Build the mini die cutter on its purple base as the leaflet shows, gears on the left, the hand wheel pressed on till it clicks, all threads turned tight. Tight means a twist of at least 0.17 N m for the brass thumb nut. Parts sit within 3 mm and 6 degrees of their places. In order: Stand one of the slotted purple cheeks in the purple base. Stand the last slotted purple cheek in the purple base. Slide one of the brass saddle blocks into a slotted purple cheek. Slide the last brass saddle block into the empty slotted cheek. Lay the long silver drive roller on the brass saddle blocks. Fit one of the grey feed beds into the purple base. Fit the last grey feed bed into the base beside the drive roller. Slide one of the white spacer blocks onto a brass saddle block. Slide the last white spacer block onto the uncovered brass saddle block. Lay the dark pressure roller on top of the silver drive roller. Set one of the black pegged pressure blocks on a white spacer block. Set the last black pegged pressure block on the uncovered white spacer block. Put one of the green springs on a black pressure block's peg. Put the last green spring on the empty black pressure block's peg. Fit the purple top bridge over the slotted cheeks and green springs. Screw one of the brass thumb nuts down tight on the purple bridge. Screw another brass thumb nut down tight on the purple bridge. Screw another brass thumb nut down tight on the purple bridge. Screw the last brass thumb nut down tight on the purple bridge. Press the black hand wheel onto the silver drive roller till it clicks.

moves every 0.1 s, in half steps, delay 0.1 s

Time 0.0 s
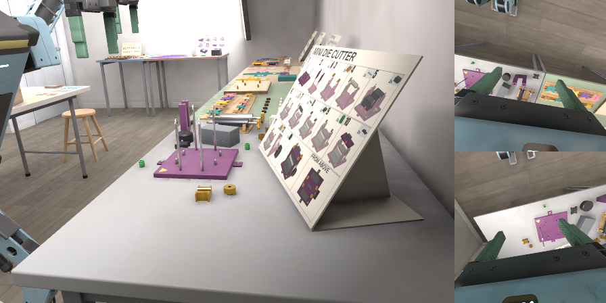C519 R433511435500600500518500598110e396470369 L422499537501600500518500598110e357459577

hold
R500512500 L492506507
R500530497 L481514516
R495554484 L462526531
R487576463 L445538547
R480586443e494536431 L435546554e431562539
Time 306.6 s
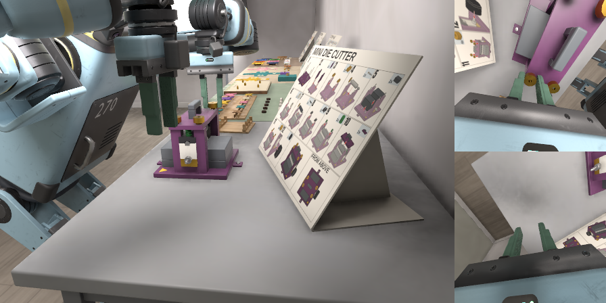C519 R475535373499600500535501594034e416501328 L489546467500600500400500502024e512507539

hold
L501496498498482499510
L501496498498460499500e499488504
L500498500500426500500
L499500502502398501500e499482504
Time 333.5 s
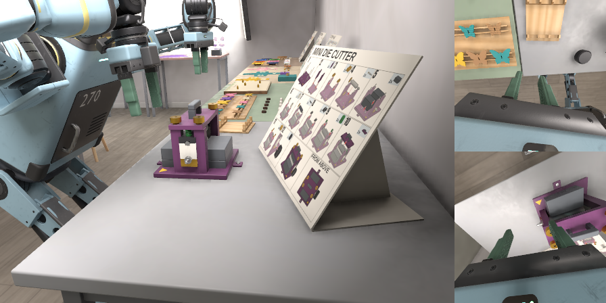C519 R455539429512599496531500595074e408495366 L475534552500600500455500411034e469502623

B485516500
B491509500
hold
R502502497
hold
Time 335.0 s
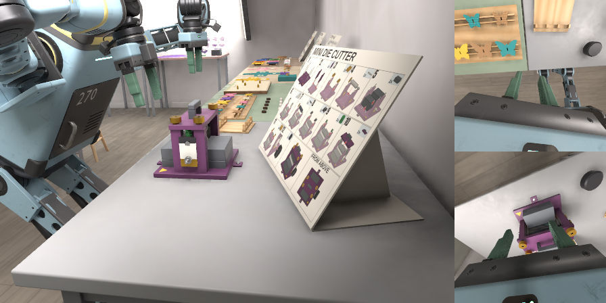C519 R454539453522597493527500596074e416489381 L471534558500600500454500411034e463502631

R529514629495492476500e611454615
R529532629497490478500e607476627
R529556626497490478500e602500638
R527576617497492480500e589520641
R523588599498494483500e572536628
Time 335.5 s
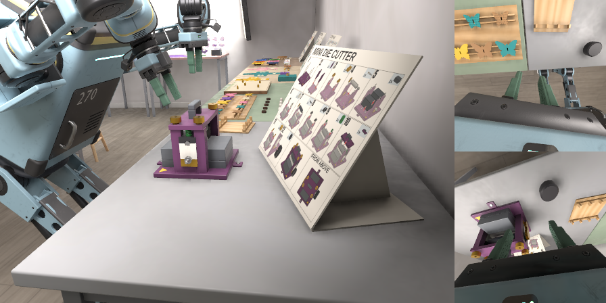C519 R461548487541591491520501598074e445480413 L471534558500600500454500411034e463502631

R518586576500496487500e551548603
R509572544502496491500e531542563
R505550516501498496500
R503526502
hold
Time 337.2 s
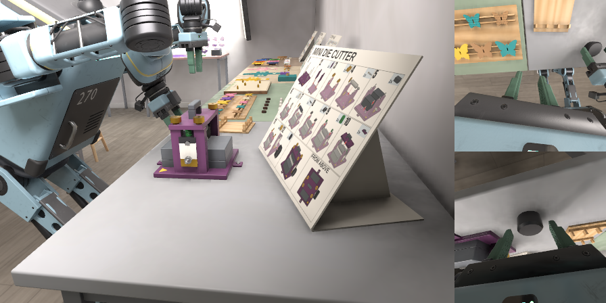C519 R465574500549587491517500599074e459496437 L471534558500600500455500411034e463502631

hold
R500500500
R500498500500500500465
hold
R500500500
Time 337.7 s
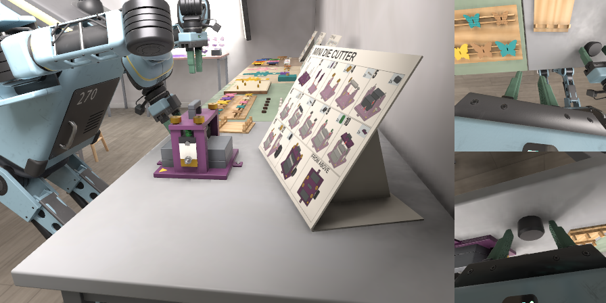C519 R464576499549587491517500599070e460498437 L471534558500600500454500411034e463502631

hold
hold
hold
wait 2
R500484500e497482498
R500462497
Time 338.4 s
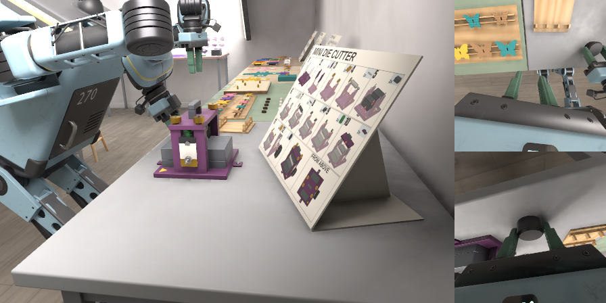C519 R464576499549587491517501599051e460498437 L471534558500600500454500411034e463502631

R498430483502506507500
R489410462504516515500
R481416428509530529500e454456401
R472440400513542540500e440480373
R467468381520550547500e422512350
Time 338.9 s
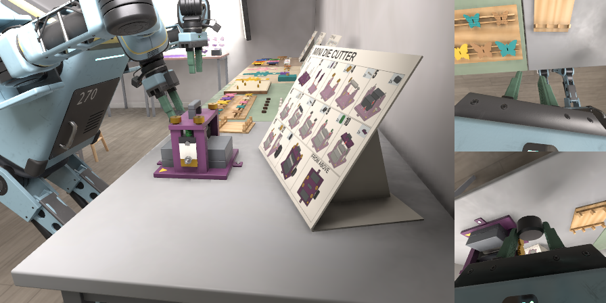C519 R462557489534593489532499595051e453487424 L471534558500600500454500411034e463502631

R465490377524552548500e406534348
R465500377530554547500
R465502379532554544500
R467502381537554540500
R470498383541554535500
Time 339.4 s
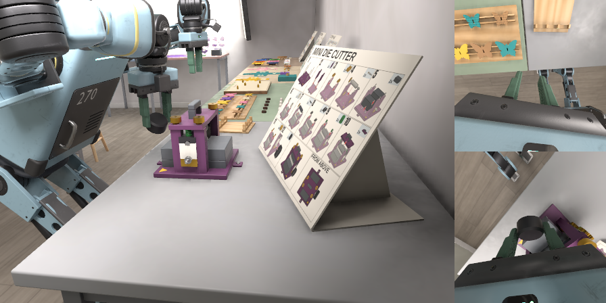C519 R452554456492599509573500569051e426496385 L471534558500600500455500411034e463502631

R473498385545554531500
R478496389547552525500
R494494401548550519500
R518498419546550515500
R561514445547548510500
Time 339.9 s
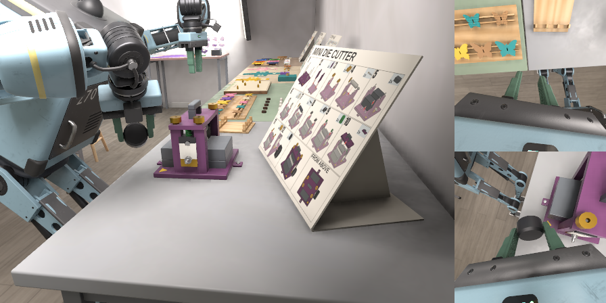C519 R448553428486581557597499526051e386509369 L471534558500600500454500411034e463502631

R597532467550548507500
R606550484544544501500e543514502
R594560490537538497500
R563554492522526497500
R530544497510514497500
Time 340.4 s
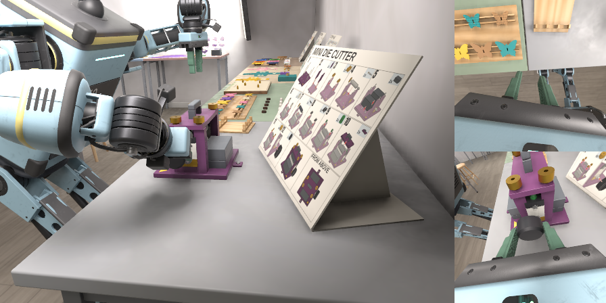C519 R471564421511552585599500487051e389514370 L471534558500600500454500411034e463502631

R510524503
R502508504500500500500
hold
hold
R500500500
hold
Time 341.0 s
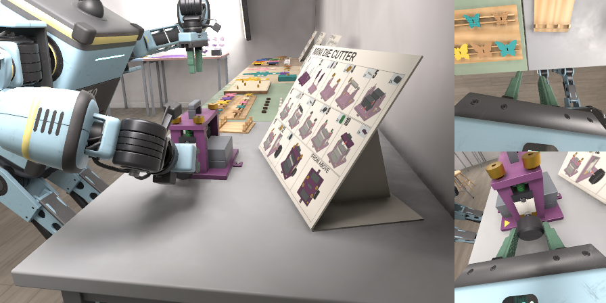C519 R473568421514550585599500483051e392516370 L471534558500600500454500411034e463502631

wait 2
R501500508
R502498517
R503498520
R502500517
R502500514502500501500
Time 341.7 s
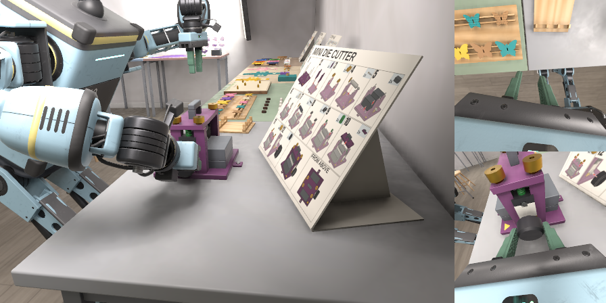C519 R474568424514550585599500483051e393516370 L471534558500600500454500411034e463502631

R503500512
R501500508
hold
hold
R500500510
R502500517
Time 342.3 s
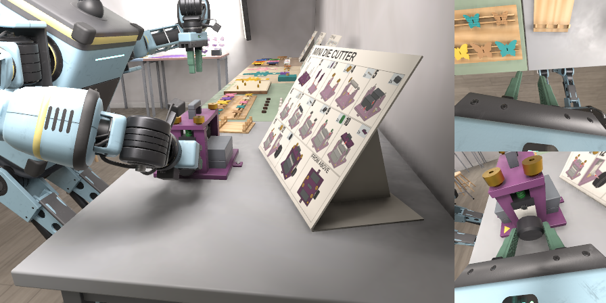C519 R474568425514550585599500483051e393516370 L471534558500600500454500411034e463502631

R503500522
R504500525
hold
hold
R501500516
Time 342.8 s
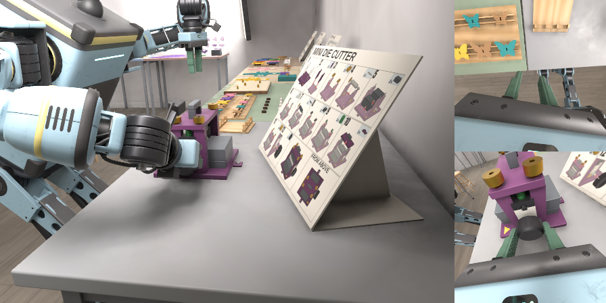C519 R474568426514550585599500483051e393516370 L471534557500600500454500411034e463502631

R500500507
R498500499
R497500490
hold
hold
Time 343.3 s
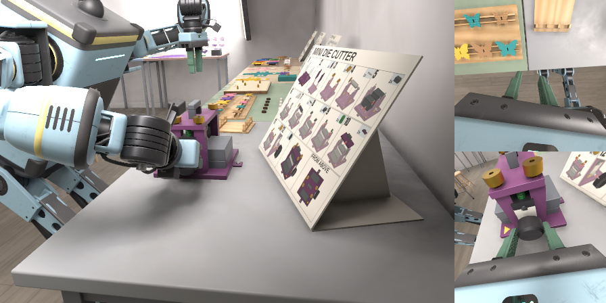C519 R474568425514550585599500483051e393517370 L471534558500600500455500411034e463502631

hold
R500500500
R500502503500500500515
hold
hold
hold
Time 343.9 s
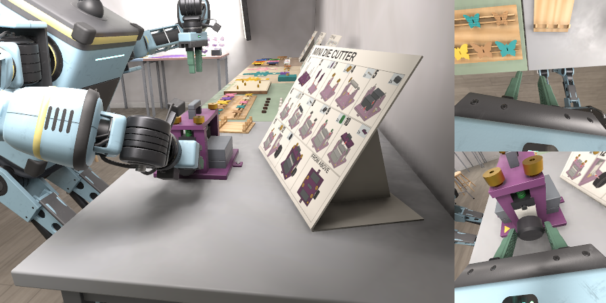C519 R474568425514550585599500483064e393517370 L471534558500600500454500411034e463502631

R500498497
R498492483
R493484465
R491476446
R488466432496500499500
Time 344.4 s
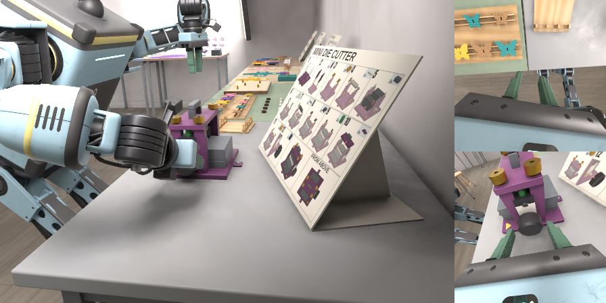C519 R473566420514550585599500483066e392516370 L471534558500600500454500411034e463502631

R486450425489500502500
R486436425479500505500
R487424420474500505500e485470496
R487420420471500506500
R489436437476500505500
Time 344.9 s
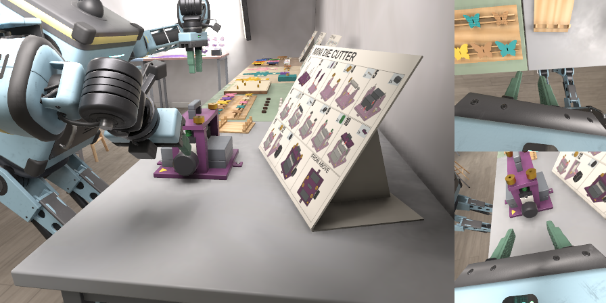C519 R470550400513563576599500483066e386512369 L471534558500600500455500411034e463502631

R491460458485500504500
R497482480
R499494494
hold
hold
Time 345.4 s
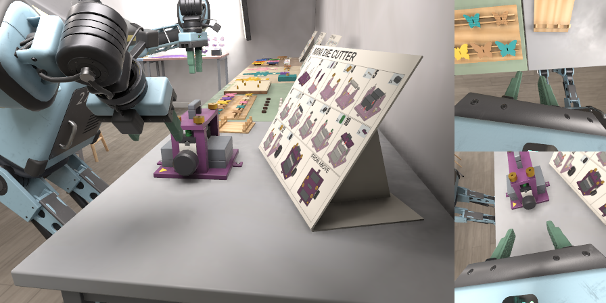C519 R468542392512570570599500483066e386509369 L471534558500600500454500411034e463502631

hold
hold
hold
hold
hold
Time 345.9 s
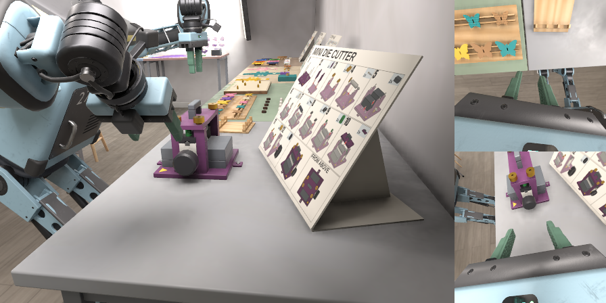C519 R468542392512570570599500483066e386509369 L471534558500600500454500411034e463502631

hold
hold
hold
hold
hold
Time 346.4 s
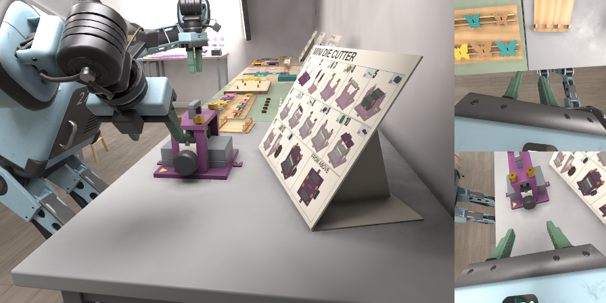C519 R468542392512570570599500483066e386509369 L471534558500600500454500411034e463502631

done
